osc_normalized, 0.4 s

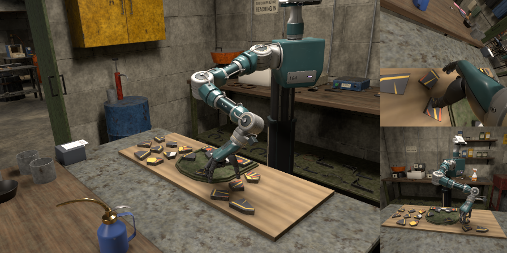R 518 -410 87, -2 1 -100, 2 -100 -1, 89, tips 15 -5 125, 23 99 126, 6 99 126, -10 40 66, -21 39 60. Base. Camera 1536 -539 636, -95 2 -32, 4 100 -6

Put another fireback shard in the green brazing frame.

[0.518, 0.231, -0.067, 0.001, -0.005, 0.612, -0.85, 0.000, 0.000, 0.000, 0.000, 0.000, 0.000, 0.000, 0.000, 0.000, 0.000, 0.000, 0.000, 0.000, 0.000, 0.000, 0.000, 0.000, 0.000]
